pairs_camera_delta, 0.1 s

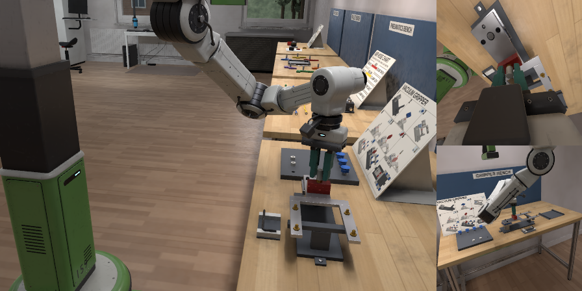R 253 69 937, -2 94 35, 84 20 -50, 22. Base. Camera 528, 2 -93 -36

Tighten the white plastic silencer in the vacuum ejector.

position x=+0 y=+0 z=+0 rotation rx=+0.4 ry=-11.7 rz=-4.7 grip=-22 | base forward=+0 left=+0 turn_left=+0.0
